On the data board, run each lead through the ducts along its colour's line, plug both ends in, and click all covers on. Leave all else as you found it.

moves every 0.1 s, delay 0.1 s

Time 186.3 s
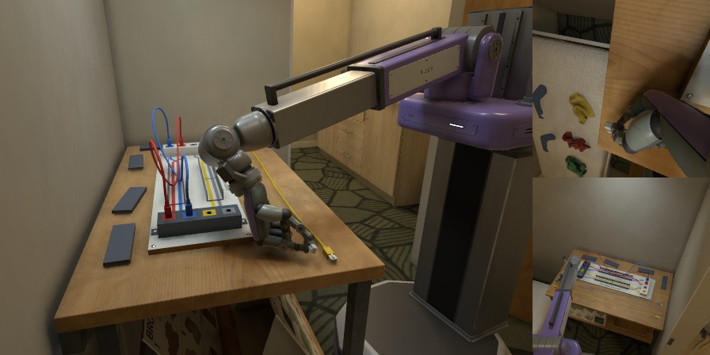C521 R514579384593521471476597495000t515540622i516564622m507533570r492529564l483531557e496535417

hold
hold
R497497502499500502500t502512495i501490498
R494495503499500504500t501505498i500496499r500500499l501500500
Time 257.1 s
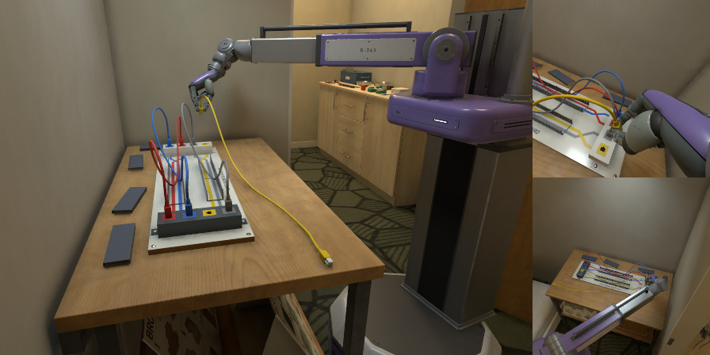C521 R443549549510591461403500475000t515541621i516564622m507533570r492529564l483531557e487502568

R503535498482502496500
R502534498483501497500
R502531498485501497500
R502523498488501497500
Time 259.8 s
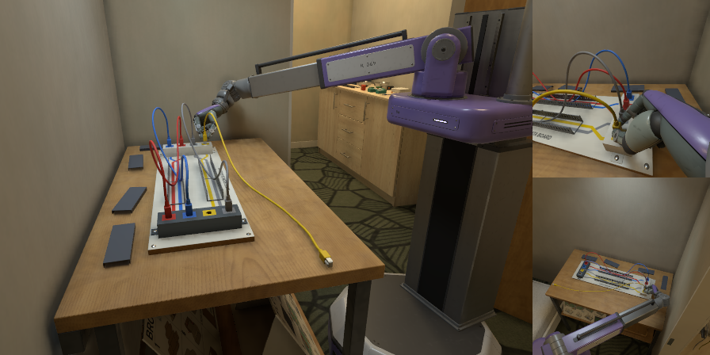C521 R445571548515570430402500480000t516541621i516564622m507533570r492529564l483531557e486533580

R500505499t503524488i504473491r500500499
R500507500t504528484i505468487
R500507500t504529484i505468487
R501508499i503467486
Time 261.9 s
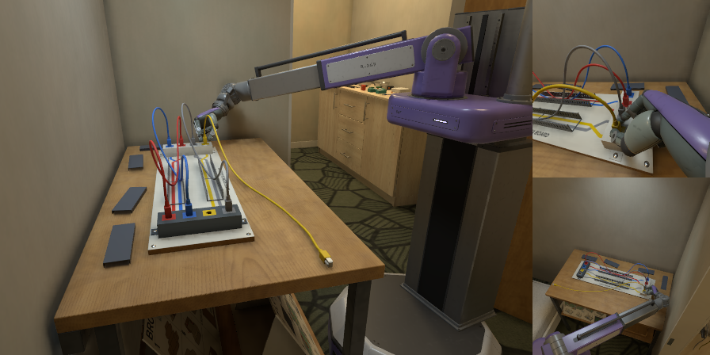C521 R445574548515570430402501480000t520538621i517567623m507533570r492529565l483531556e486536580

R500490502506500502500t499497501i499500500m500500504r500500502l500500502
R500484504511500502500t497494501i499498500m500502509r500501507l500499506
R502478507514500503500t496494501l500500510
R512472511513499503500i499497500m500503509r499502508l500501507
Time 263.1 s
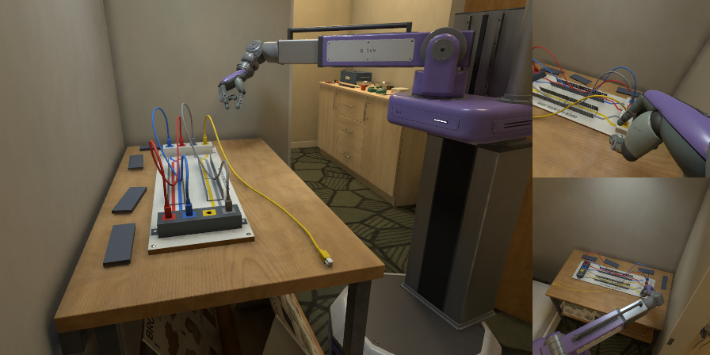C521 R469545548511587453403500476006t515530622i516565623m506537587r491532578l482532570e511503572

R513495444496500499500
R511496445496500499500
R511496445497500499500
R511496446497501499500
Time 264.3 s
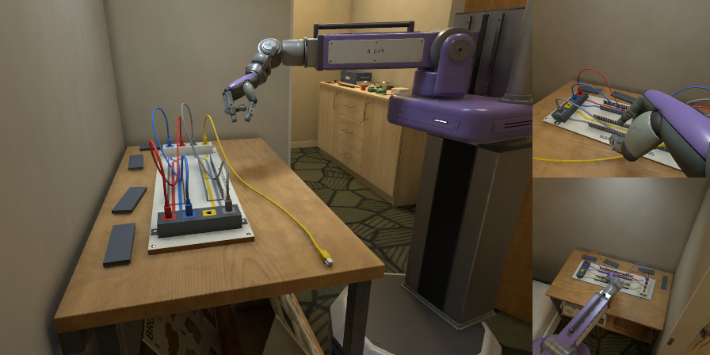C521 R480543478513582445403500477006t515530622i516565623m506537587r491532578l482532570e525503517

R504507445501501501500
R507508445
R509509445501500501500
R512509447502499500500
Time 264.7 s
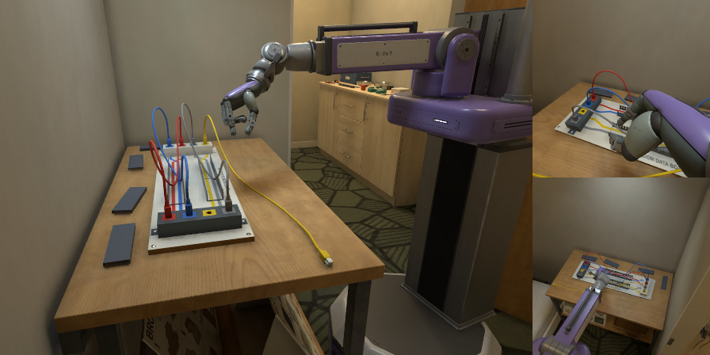C521 R482546455512583446402500478006t515530622i516565623m506537587r491532578l482532570e526505498

R515509447502500500500
R518509448501500501500
R520509449501500501500
R523510450502500501500
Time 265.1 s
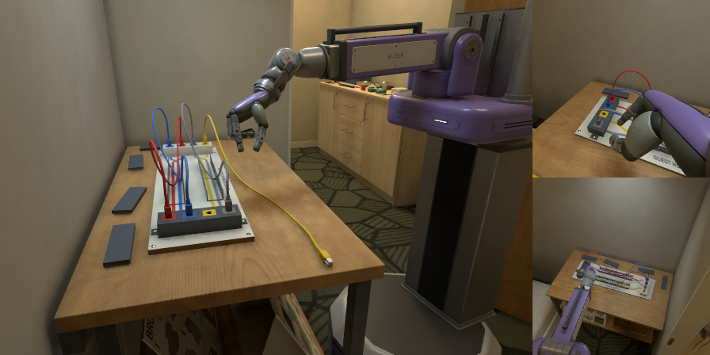C521 R488551433512585448403500478006t515530622i516565623m506537587r491532578l482532570e531508480

R526512452
R529515454501499500500
R530517457501499500500
R531521461
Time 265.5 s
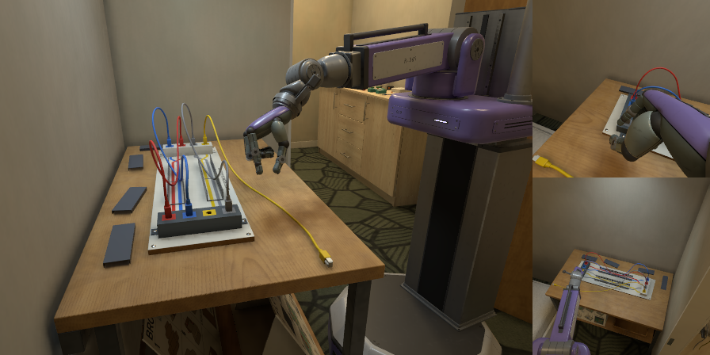C521 R499557413512586451403500477006t515530622i516565623m506537587r491532578l482532570e539512463

R533525464
R534530469500500500500
R534533473
R530532479
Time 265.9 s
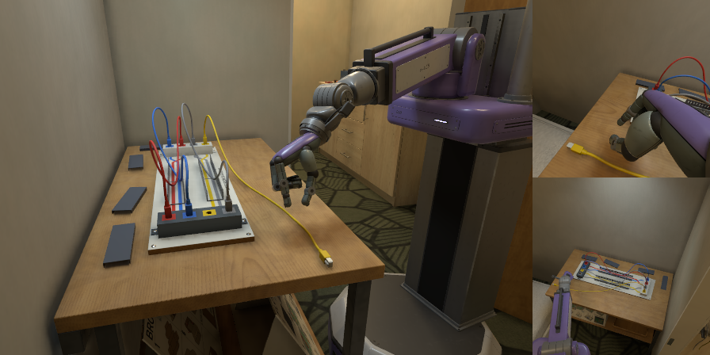C521 R513568398511587451403500477006t515530622i516565623m506537587r491532578l482532570e550520450

R524528483
R515519488
R506510492
R501504496
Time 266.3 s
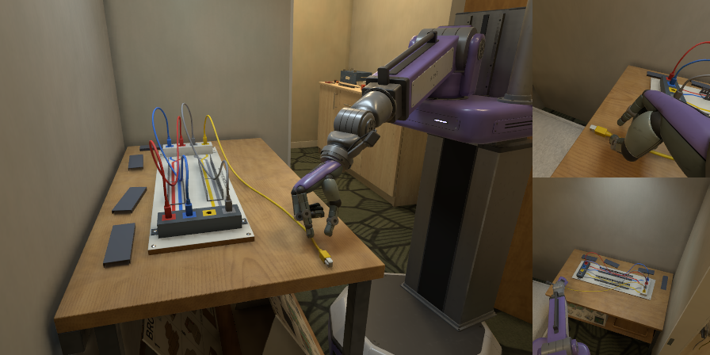C521 R521578391511587451403500477006t515530622i516565623m506537587r491532578l482532570e558529444

hold
hold
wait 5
R500499502
R500499503
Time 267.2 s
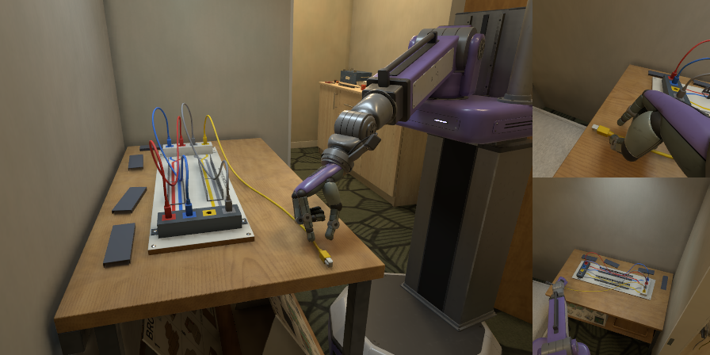C521 R521579391511587451403500477006t515530622i516565623m506537587r491532578l482532570e558530442

hold
hold
hold
R501501495500499500500
R502504489
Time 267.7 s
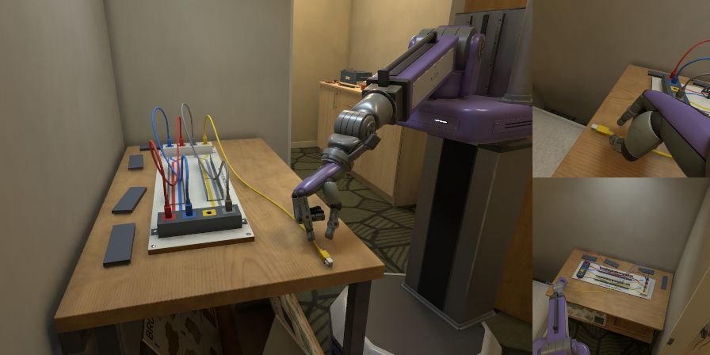C521 R521579391511587451403500477006t515530622i516565623m506537587r491532578l482532570e558530443

R503507486500499500500
R502509488500499500500
R502509492
R502508495
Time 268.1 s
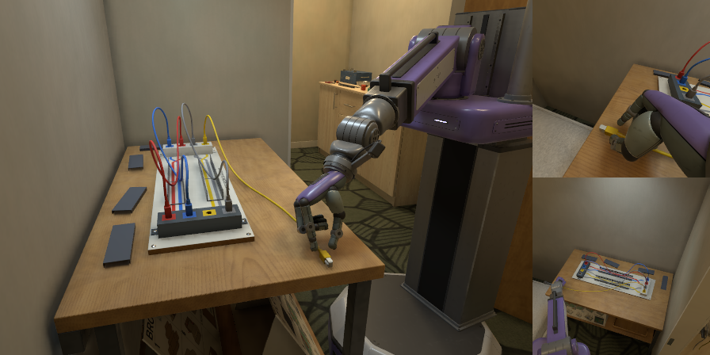C521 R522582386512587452403500476006t515530622i516565623m506537587r491532578l482532570e558533438

R501504498
R500501500
hold
hold
Rt500501500i500498500
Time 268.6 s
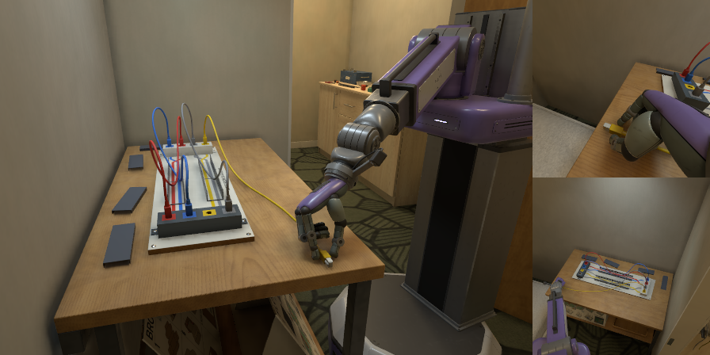C521 R523585384512587452403500475006t515530622i516565623m506537587r491532578l482532570e558535437

Rt500504500i501495499
hold
Rt499504500
Rt499504500i499503500
Rt500504500
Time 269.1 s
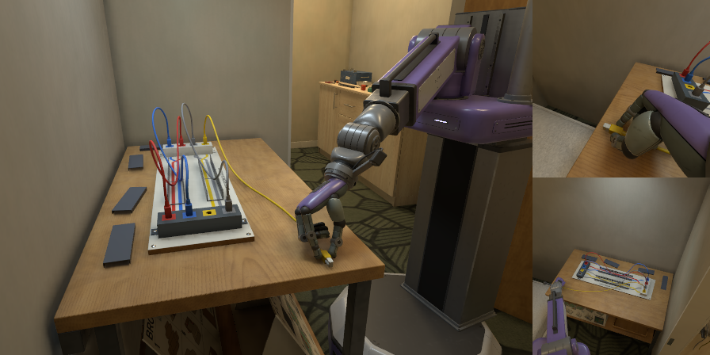C521 R523585384512587452403500475000t515534622i516561622m506537587r491532578l482532570e558535437

Rt500498500i499503501
Rt500497500i499503501
hold
Ri500498500
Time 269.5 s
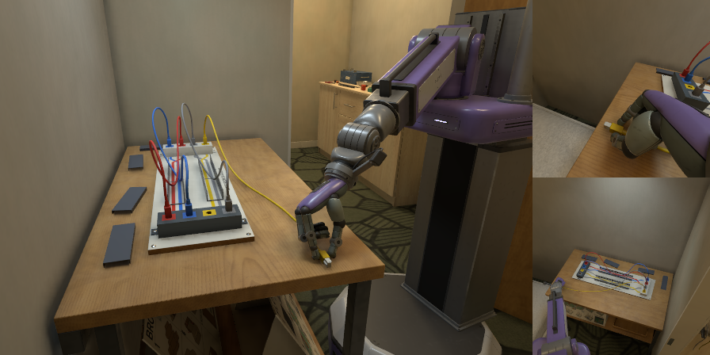C521 R523585384512587452403500475002t515534622i515565623m506537587r491532578l482532570e558535437

Ri500496499
Ri501495499
hold
Ri499502500
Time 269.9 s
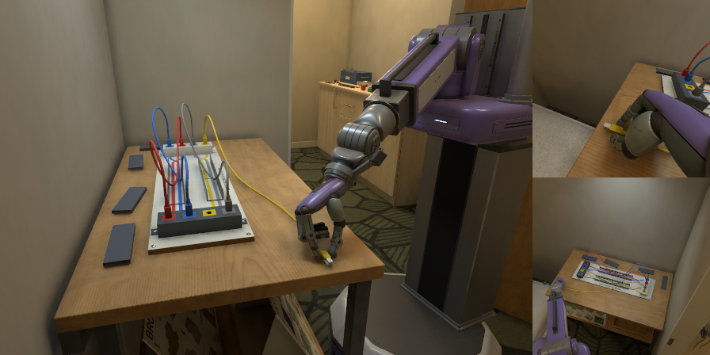C521 R523585384512587452403500475001t515533622i516561622m506537587r491532578l482532570e558535437

Ri499504501
hold
hold
Ri500498500
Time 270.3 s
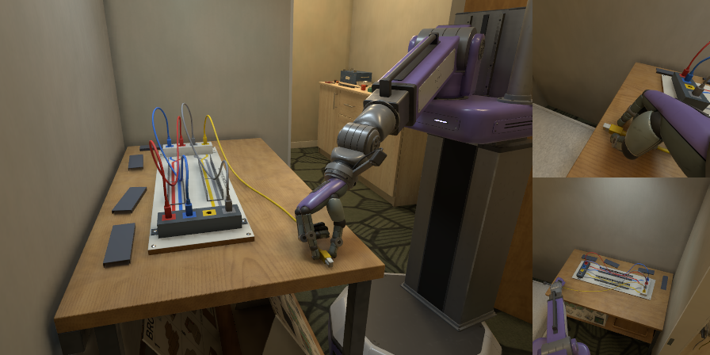C521 R523585384512587452403500475003t515533622i515565623m506537587r491532578l482532570e558535437

Ri500496499
Ri500495499
Ri500496499
Ri499502500
hold
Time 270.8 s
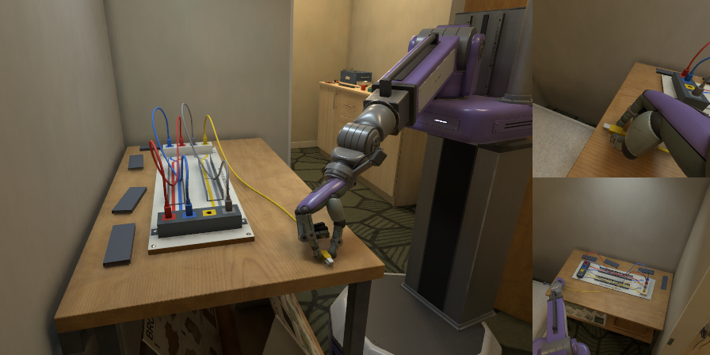C521 R523585384512587452403500475001t515533622i516561622m506537587r491532578l482532570e558535437

Ri499504501
hold
hold
Ri500498500
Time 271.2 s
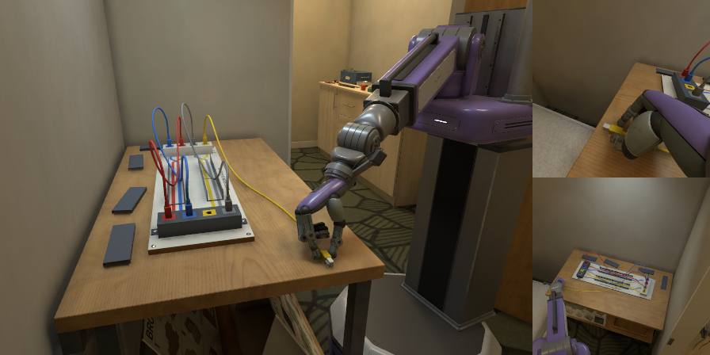C521 R523585384512587452403500475003t515533622i515564622m506537587r491532578l482532570e558535437

Ri500496499
Ri500495499
Ri500496499
Ri499502500
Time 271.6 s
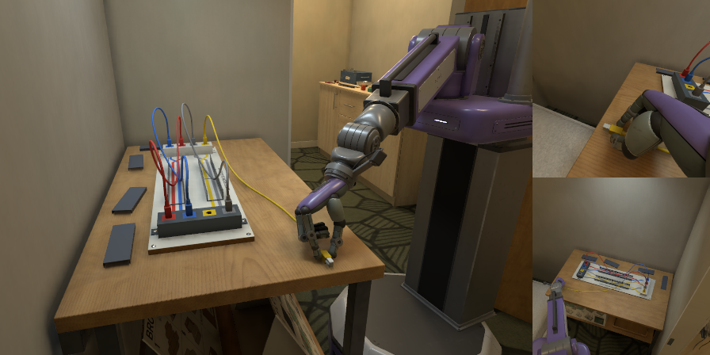C521 R523585384512587452403500475001t515533622i516561622m506537587r491532578l482532570e558535437

hold
Ri499504501
Ri499503501
hold
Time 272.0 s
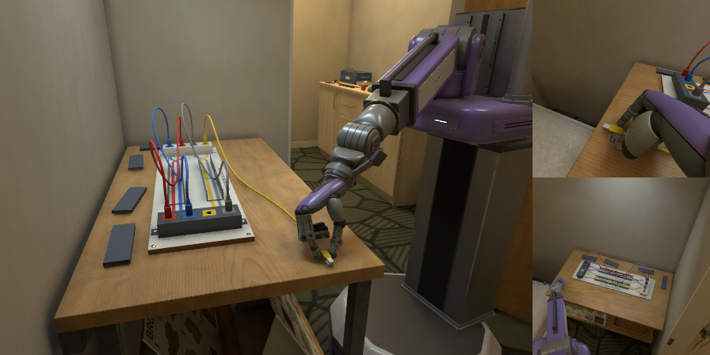C521 R523585384512587452403500475002t515533622i516564622m506537587r491532578l482532570e558535437

Ri500498500
Ri500496499
Ri500495499
Ri500496499
Ri499502500
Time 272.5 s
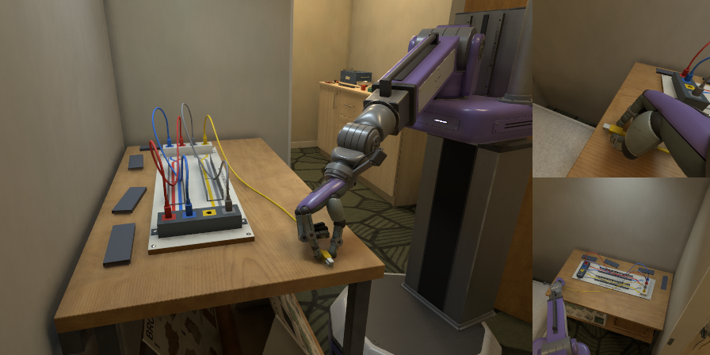C521 R523585384512587452403500475001t515533622i516561622m506537587r491532578l482532570e558535437

hold
Ri499504501
Ri499503501
hold
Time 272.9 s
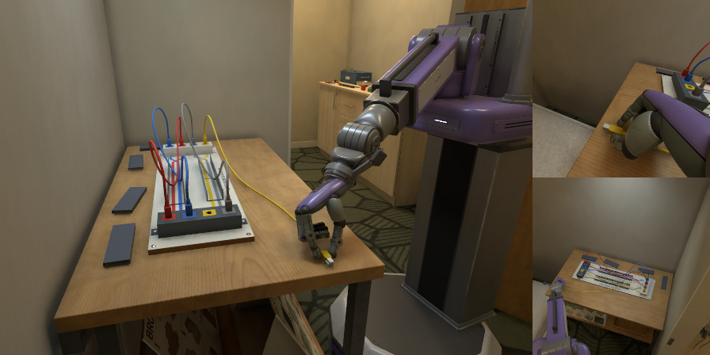C521 R523585384512587452403500475002t515533622i516564622m506537587r491532578l482532570e558535437

Ri500498500
Ri500496499
Ri500495499
Ri500496499
Ri499502500
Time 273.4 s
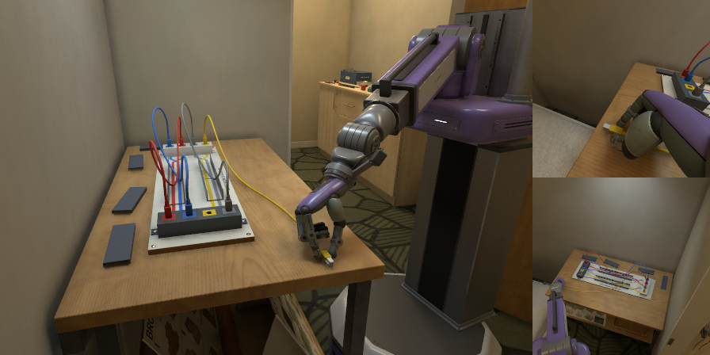C521 R523585384512587452403500475001t515533622i516561622m506537587r491532578l482532570e558535437

hold
Ri499504501
Ri499503501
hold
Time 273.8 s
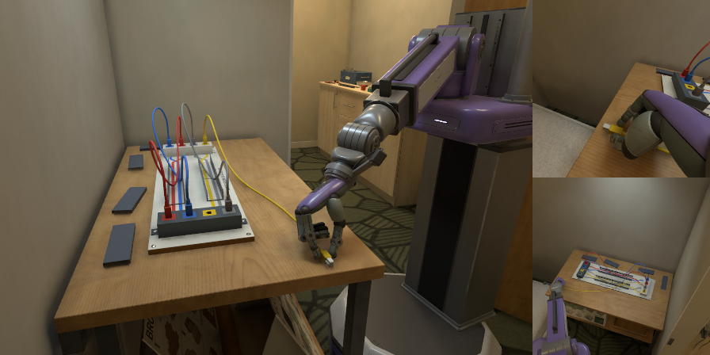C521 R523585384512587452403500475003t515533622i516564622m506537587r491532578l482532570e558535437

Ri500498500
Ri500496499
Ri500495499
Ri500496499
Ri499502500
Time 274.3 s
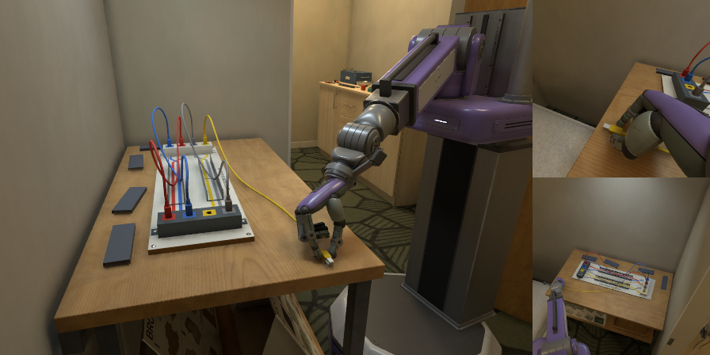C521 R523585384512587452403500475001t515533622i516561622m506537587r491532578l482532570e558535437

hold
Ri499504501
Ri499503501
hold
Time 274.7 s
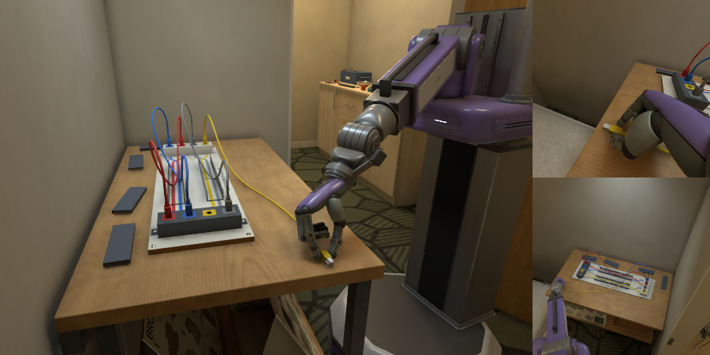C521 R523585384512587452403500475003t515533622i516564622m506537587r491532578l482532570e558535437

Ri500498500
Ri500496499
Ri500495499
Ri500496499
Ri499502500
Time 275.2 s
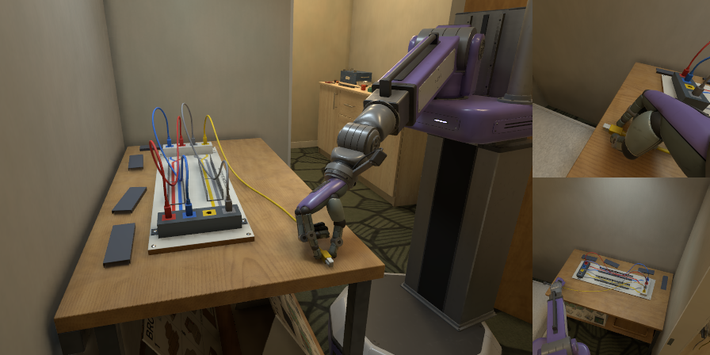C521 R523585384512587452403500475001t515533622i516561622m506537587r491532578l482532570e558535437

hold
Ri499504501
Ri499503501
hold
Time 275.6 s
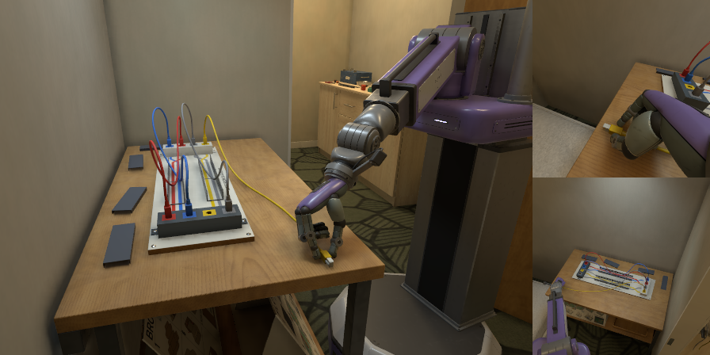C521 R523585384512587452403500475003t515533622i515564622m506537587r491532578l482532570e558535437

Ri500498500
Ri500496499
Ri500495499
Ri500496499
Ri499502500
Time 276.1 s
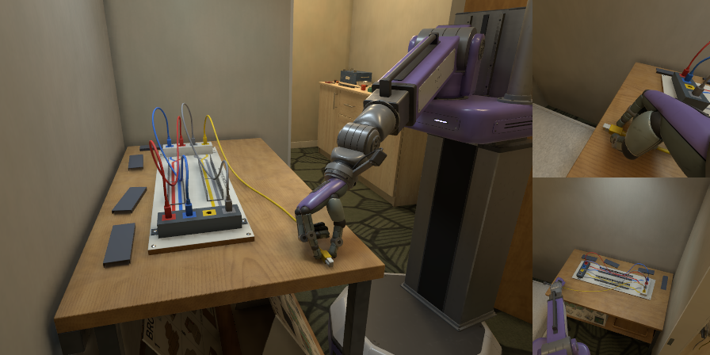C521 R523585384512587452403500475001t515533622i516561622m506537587r491532578l482532570e558535437

hold
Ri499504501
Ri499503501
hold
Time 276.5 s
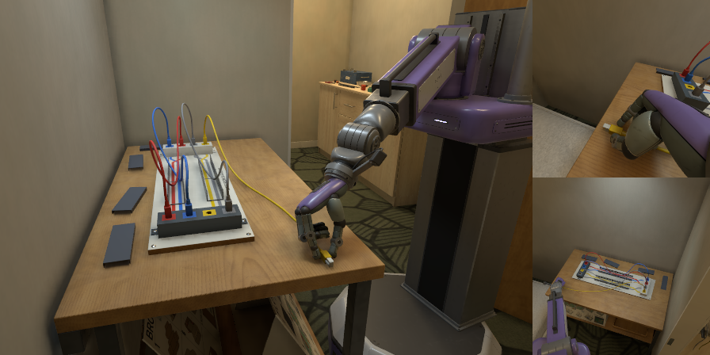C521 R523585384512587452403500475003t515533622i515564622m506537587r491532578l482532570e558535437

Ri500498500
Ri500496499
Ri500495499
Ri500496499
Rt500495500i499506501
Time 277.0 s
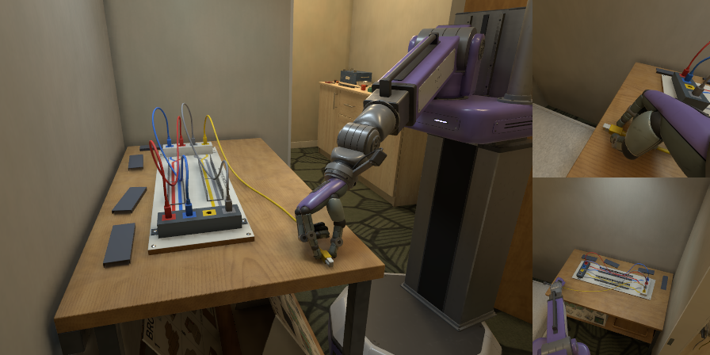C521 R523585384512587452403500475001t515533622i516561622m506537587r491532578l482532570e558535437

hold
Rt500495500i499507501
hold
hold
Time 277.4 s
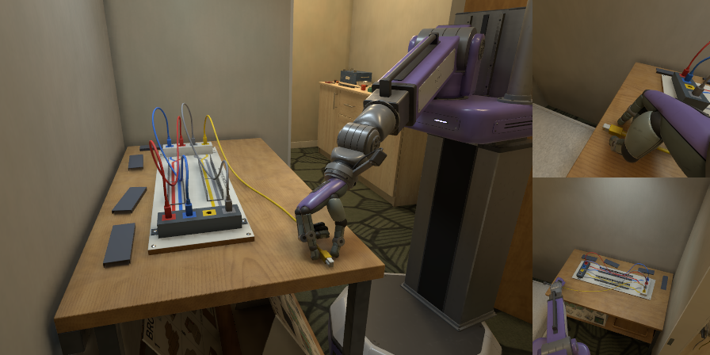C521 R523585384512587452403500475009t515528622i515567623m506537587r491532578l482532570e558535437

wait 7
R499493503
R499487506
R497486513
R496489519
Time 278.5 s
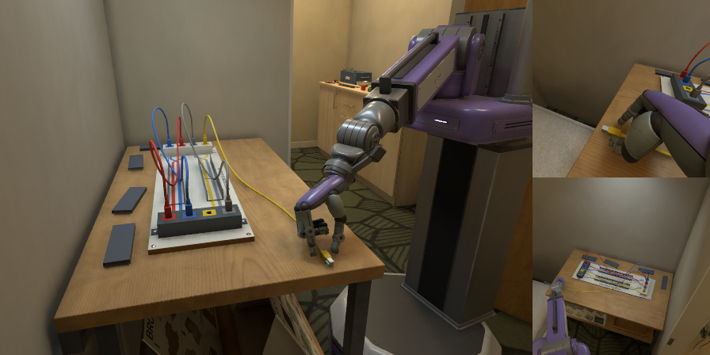C521 R522582385512587452403500475010t515527622i515568623m506537587r491532578l482532570e558533438

R496493517
R497496511
R499498505
hold
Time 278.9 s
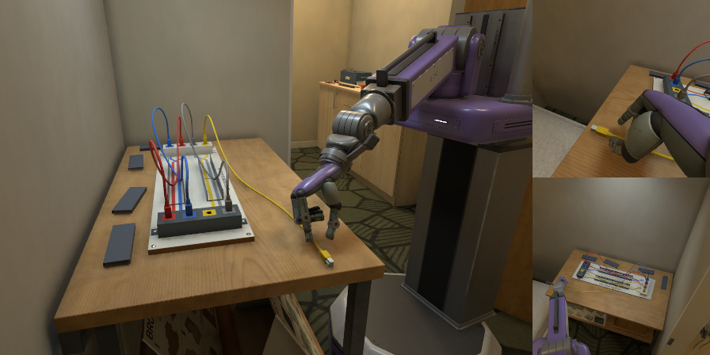C521 R521579391512587452403500475010t515527622i515568623m506537587r491532578l482532570e557530443

hold
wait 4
R502501495500499500500
R503504488
R504508485500498500500
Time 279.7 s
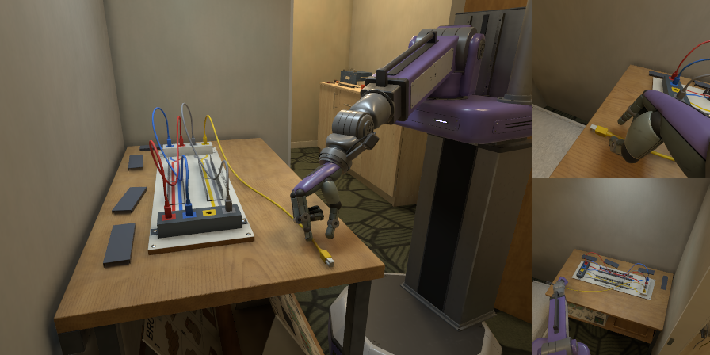C521 R521579391512587452403500475010t515527622i515568623m506537587r491532578l482532570e557530443

R504509487
R503509491
R502508495
R501505498
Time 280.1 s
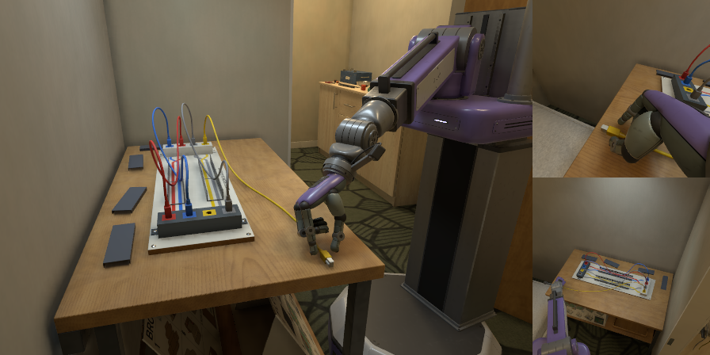C521 R523583385513587452404500473010t515527622i515568623m506537587r491532578l482532570e557534438

hold
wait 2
Rt500504500i500496499
Rt500505500i501494499
Rt500505500i500496499
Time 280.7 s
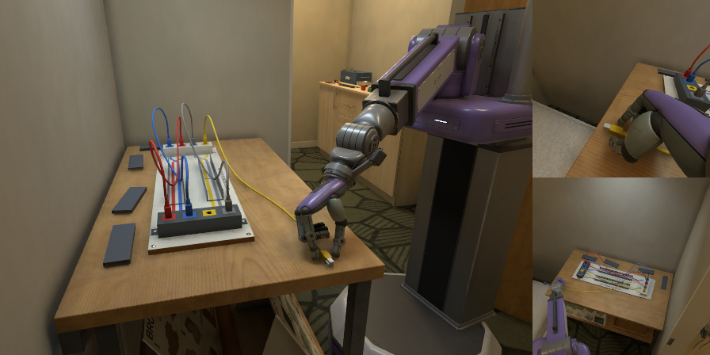C521 R523585384513587452404500473008t515529622i515566623m506537587r491532578l482532570e557535437

Rt500505500i500501500
Rt500504500
Rt500504500i500503501
Rt500504500i500506501
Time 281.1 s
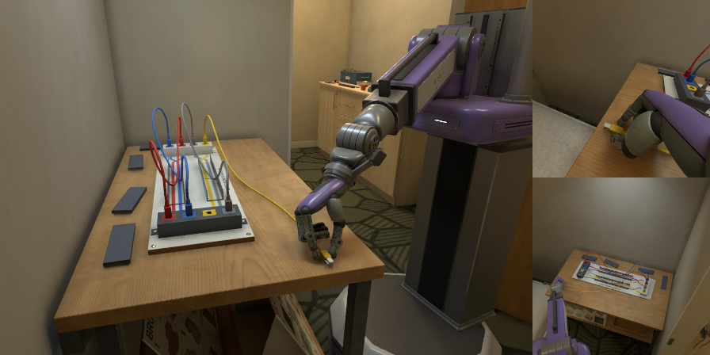C521 R523585384513587452404500473001t515534622i516565622m506537587r491532578l482532570e557535437

Rt500504500
Rt500504500
Rt500504500
Rt500504500
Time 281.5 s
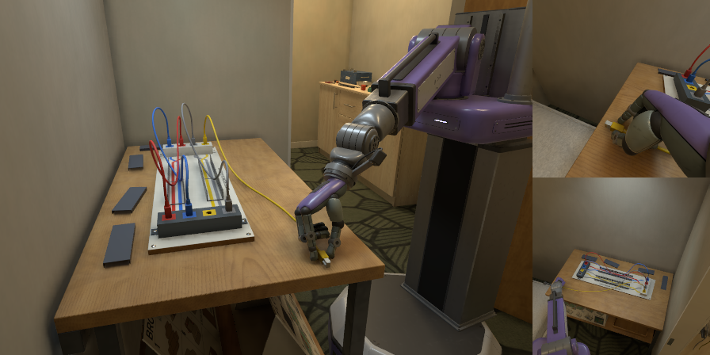C521 R523585384513587452404500473000t515538622i516570623m506537587r491532578l482532570e557535437

Rt500504500
Rt500504500
Rt500503498i500493499m500499499
Rt500504498i500491499m500498496r500499496l501500498
Rl501499497
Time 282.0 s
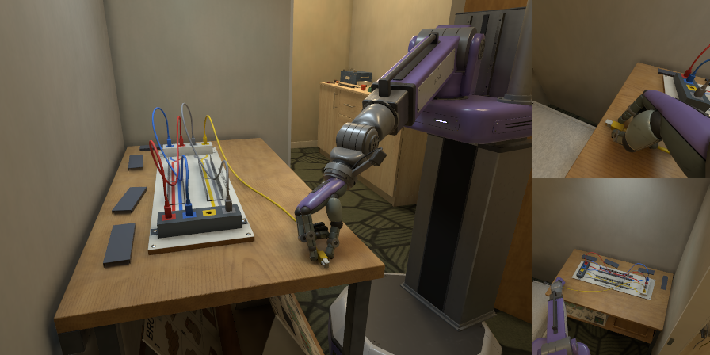C521 R523584384513587452404500473000t516541623i516569623m506537587r491532578l482532570e557535437

Rt500510496i501490498m500498496r500499496l501499496
Rt501517492i502485496m500498496r500499496l501499496
Rt502518491i503484496m500498496r500499496l502500496
Rt502518492m501498496r500499496l502500496
